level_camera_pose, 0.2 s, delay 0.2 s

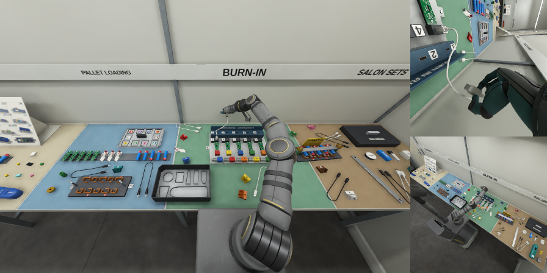R 137 550 698, -1 76 65, -100 0 -1, 4, tips 15 26 90, 16 49 91, 6 38 53. Base. Head 0 48. Camera 698, 0 74 67, 100 0 0
R534638425499576565400500499004t500500500i500500500m500500500 B500500500 E500500

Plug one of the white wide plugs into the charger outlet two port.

R534643426500576565400500499000t502514493i502486492
